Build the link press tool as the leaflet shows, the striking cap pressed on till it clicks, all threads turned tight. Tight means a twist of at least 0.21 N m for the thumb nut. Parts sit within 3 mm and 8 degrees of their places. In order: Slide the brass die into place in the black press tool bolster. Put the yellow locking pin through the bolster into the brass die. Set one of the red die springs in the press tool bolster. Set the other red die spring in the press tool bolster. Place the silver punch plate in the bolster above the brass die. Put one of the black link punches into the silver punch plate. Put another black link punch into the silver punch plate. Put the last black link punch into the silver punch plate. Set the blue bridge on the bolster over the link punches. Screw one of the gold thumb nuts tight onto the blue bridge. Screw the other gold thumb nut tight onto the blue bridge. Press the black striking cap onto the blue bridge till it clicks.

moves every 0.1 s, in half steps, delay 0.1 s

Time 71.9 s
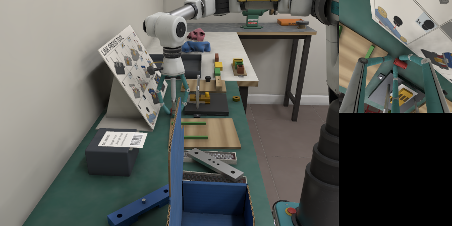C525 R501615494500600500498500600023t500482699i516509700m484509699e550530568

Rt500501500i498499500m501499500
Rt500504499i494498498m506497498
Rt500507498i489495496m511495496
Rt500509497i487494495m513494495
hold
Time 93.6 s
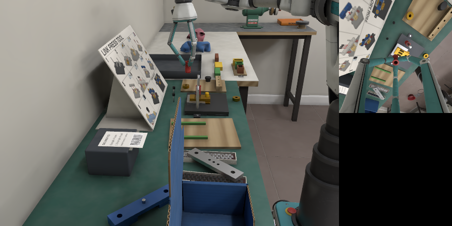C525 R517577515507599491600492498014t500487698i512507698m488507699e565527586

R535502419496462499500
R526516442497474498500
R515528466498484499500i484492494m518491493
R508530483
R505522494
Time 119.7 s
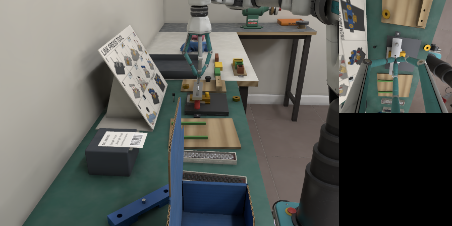C525 R525588519501600500588499452005t500491699i507504700m491506699e573529592

R500518500497500498500
R501518498i485493494m514491494
R501518498
R501518498
R501518498
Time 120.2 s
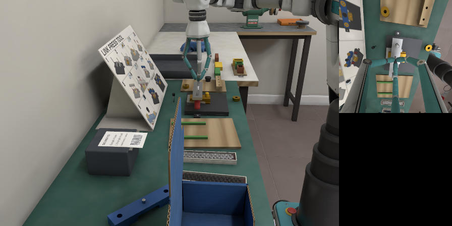C525 R524592520502600498588497452005t500491699i507505700m491505699e574532593

R502520497
R502522497
R502524497
R501522498
R501514498
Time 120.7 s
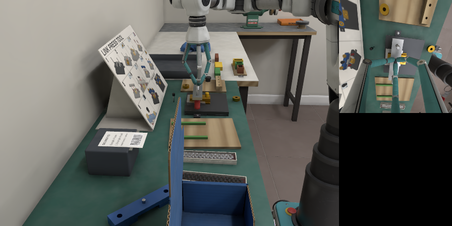C525 R524597520502600498588497452005t500491699i507505700m491505699e574534593

hold
hold
Rt500509497i486492494m515493494
hold
hold
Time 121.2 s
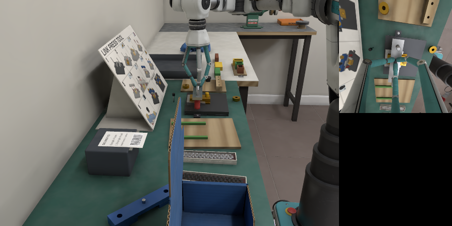C525 R524599520502600498588497452006t500491699i507505700m491506699e574534593

Rt500505498i493496497m507496497
Rt500501500i499500500m500499500
Rt500499500i501501500m499500500
Rt500498500i501501500m499501500
Rt500498500i502501500m499501500
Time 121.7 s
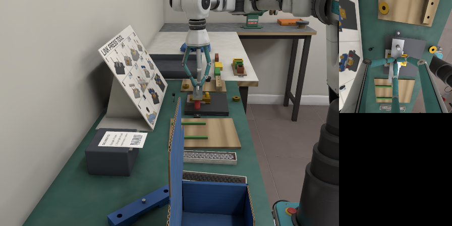C525 R524599520502600498588497452009t500490699i508506700m489506700e574534593

Rt500497500i503501500m498501500
Rt500494500i507504500m496502500
Rt500494500i508504500m497501500
Rt500495500i504502500m499501500
Rt500496501
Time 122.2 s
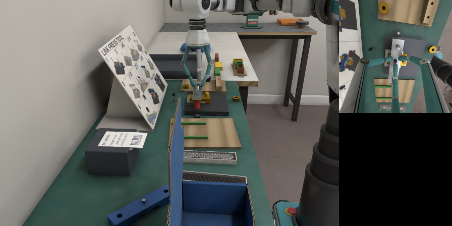C525 R524599520502600498588497452021t500483699i516509699m485508700e574534593

Ri499499500
Rt500499500m502499499
R501488498t500501500m500500499
R503466500t500502500e505482506
R496444512499504502500t500502500m499500500
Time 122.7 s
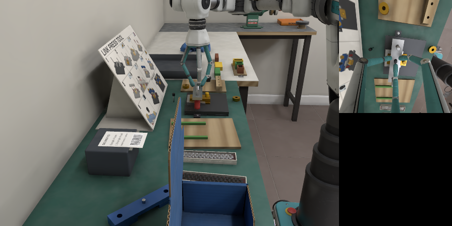C525 R524596520502600497588497452021t500482700i515509699m486508699e574533593

R489430532500510500500
R476438562500518500500
R465462591503526500500
R455486614503534500500
R451502626503536500500
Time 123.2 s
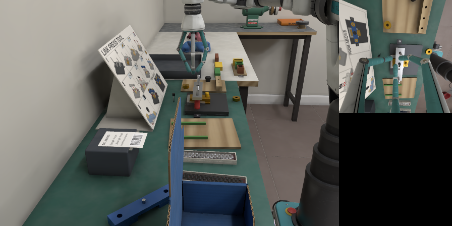C525 R519587534502600498580497440021t500483700i515509699m485508699e580529597

R450508630502538501500
R449510632503538502500
R449510632503538502500
R449510629504538501500
R450510630504538501500e511494506
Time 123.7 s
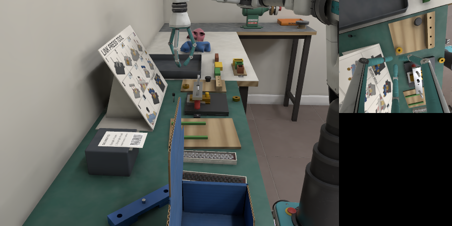C525 R506590565501600498558498419021t500483700i515509699m485508699e586529601

R450510630503538502500
R449510632503538502500
R449510629503538502500
R442510614503536502500
R435508587503532502500
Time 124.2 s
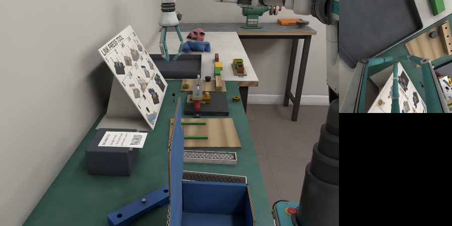C525 R496593590500600499536499407021t500483700i515509699m485508699e584528600

R422504541503524502500
R407500491
R407506458
R419522447502502501500
R447536458502502501500
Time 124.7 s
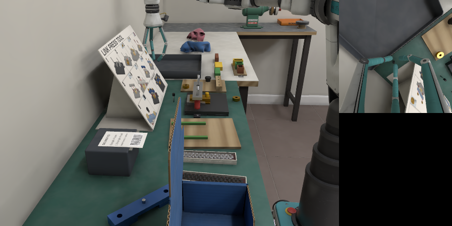C525 R478595591500600499526499403021t500483700i515509699m485508699e568528588

R472546474
R488540489
R498526496
hold
hold
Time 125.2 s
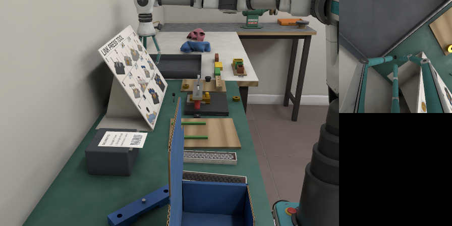C525 R474602588500600500525500403021t500483700i515509699m485508699e564531585

hold
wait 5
R504506498501492498500
R504514498501488498500
R504522498501488498500
R504526498500492500500
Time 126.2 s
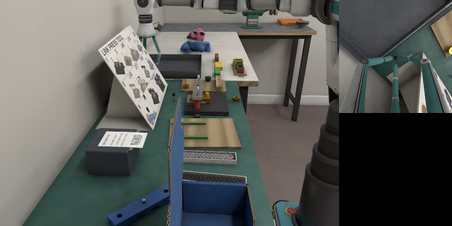C525 R474604588500600500529500404021t500483700i515509699m485508699e564532584

R505526496
R502524497
R502514497
hold
hold
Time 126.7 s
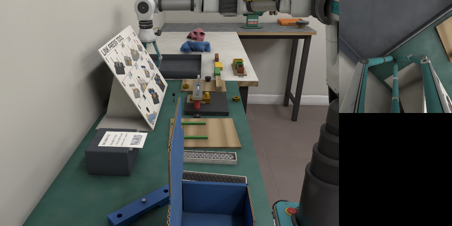C525 R474609588500600500532500405021t500483700i515509699m485508699e564534584

hold
Rt500503500i498499500m501499501
Rt500505500i496498500m503498501
Rt500505500i496498500m504498500
Rt500505500i496498500m505497500
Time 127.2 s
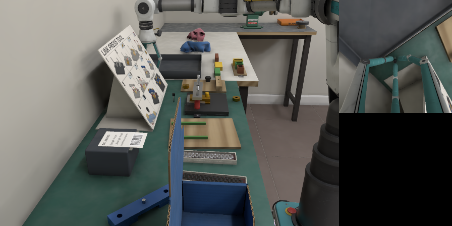C525 R474610588500600500532500405013t500488700i512507699m488507700e564535584

Rt500505500i496497500m505497500
Rt500505500i496497500m505498500
Rt500502499i498499499m503498499
Rt500506497i492496496m508495496
Rt500509496i487493494m513492494
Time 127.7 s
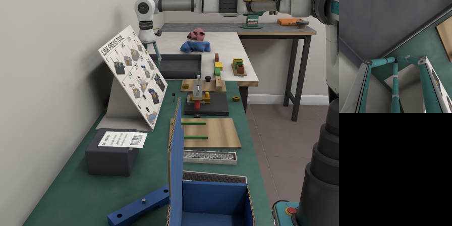C525 R474610588500600500532500405007t500491699i509505699m491505700e564535584

Rt500511496i486492494m515492493
R502492497
R502474497
R503452500
R512426507i486493494
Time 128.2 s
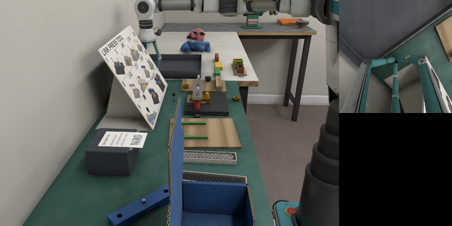C525 R474607588500600500532500405006t500492699i509505699m492505699e564533585

R525412516
R544422528
R555446533
R552472534
R547486527500498500500
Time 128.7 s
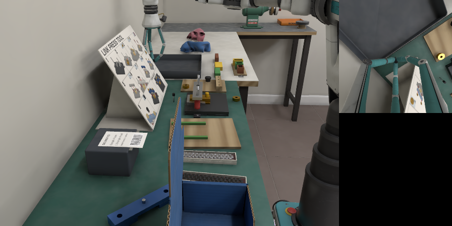C525 R482594594500600500532500405006t500492699i509505699m492505699e572528592

R552490517500496500500
R568492503500492500500
R573488469500488500500
R570484433500482500500
R562482397500476497500
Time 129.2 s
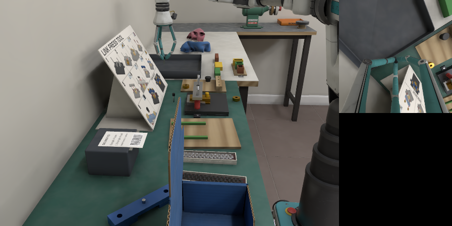C525 R495592592499600500538501407005t500492699i509505699m492505699e584528600

R556482377500474497500e523496512
R554480368498474499500
R552480367498474499500
R552480367498472499500
R550480365498472499500
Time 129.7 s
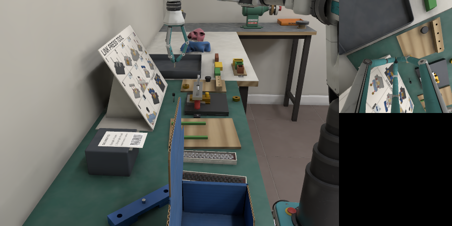C525 R507588563500600501557501418005t500492699i509505699m492505699e586528601

R552480367498472499500
R552480367498472499500
R552480367498472499500
R551480368498474499500
R552480369498474499500e456492472
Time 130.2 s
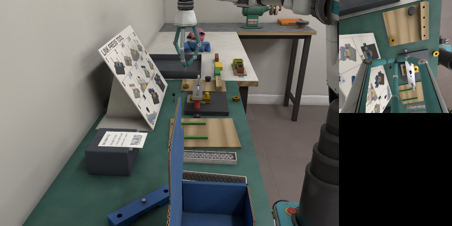C525 R516585538500600500571500429005t500492699i509505699m492505699e580527597

R550482375498474499500
R542492394500478500500
R532504417500484500500t500509497i485494495
R521522448498490499500
R512532474
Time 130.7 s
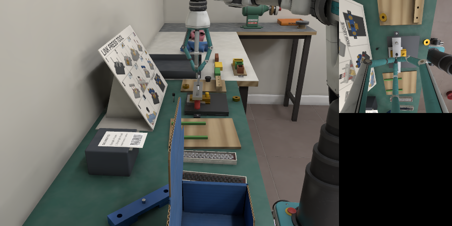C525 R524584517500600500580500440006t500492699i509506699m492505699e570527591

R506528492
R502516497
hold
hold
hold
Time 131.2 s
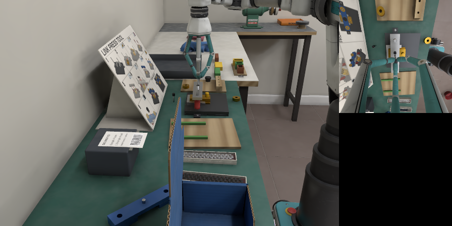C525 R524588516500600499581499441006t500492699i509506699m491505699e570529591

R501498498502500501500
hold
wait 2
R498502499498500496500
R496506499497500490500
R493512500496500489500i485492494m515493494
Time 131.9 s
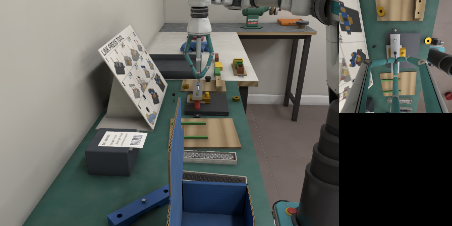C525 R524589516501600499581499441006t500492699i509506699m491505699e570529590

R496514499497500490500
R498516499
R501516498
R500514497
R501514498
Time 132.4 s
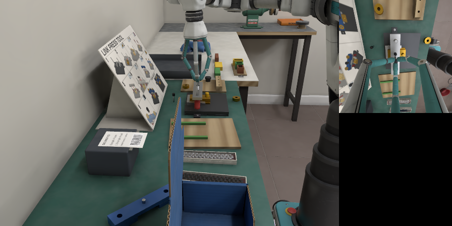C525 R524592516506600498581494441006t500492699i509505699m492505699e569531590

R502516497
R502518497
R502520497
R501518498
R501512498
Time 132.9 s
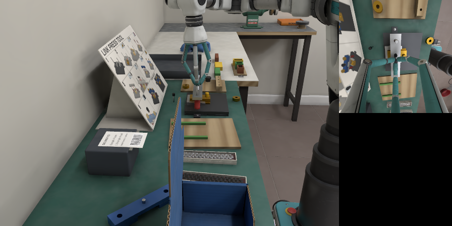C525 R524597516506600498581493441006t500492699i509505699m492505699e570533590

hold
hold
hold
Rt500507498i489495496m511495496
Rt500502500i496498499m504498499
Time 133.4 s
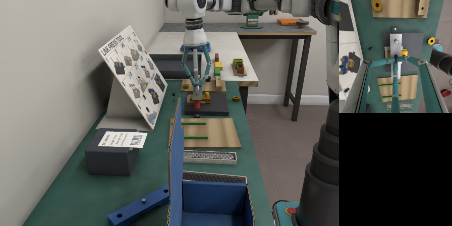C525 R524598516506600498581494441006t500492699i509505699m492505699e570534590

Rt500499500i501500500m499500500
Rt500499500i501501500m499501500
Rt500498499i501501499m499501499
Rt500498500i502501500m498501500
Rt500494500i505502500m496502500
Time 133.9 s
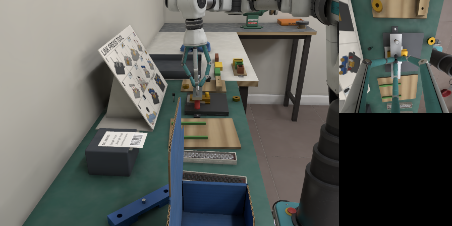C525 R524598516506600498581494441010t500490699i511507699m489506699e570534590

Rt500494500i504502500m495503500
Rt500495500
Ri501501500
hold
hold
R501496498
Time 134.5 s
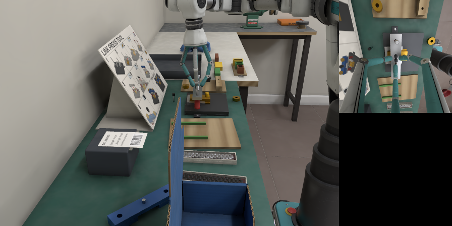C525 R524598516506600498581494441022t500483699i515509699m484509700e570534590

R498482499
R492468501
R473470510500500503500
R451482519502500504500
R427500531502500507500
R410512537504500508500
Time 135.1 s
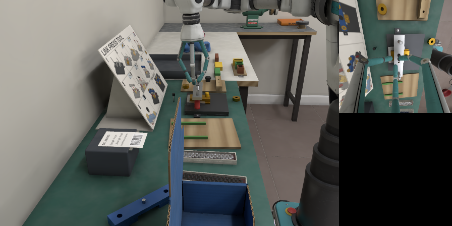C525 R518594519505600498581495441022t500483699i515509699m484509700e568532589

R415522537504500508500
R430530530504500508500
R457536518e495510494
R478536509e502508501
R494526501
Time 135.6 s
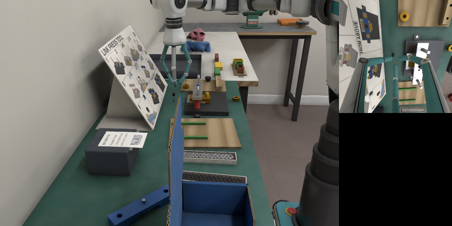C525 R503599525501600500581499441022t500483699i515509699m484509700e566533587

R501514498
R501504498
hold
hold
hold
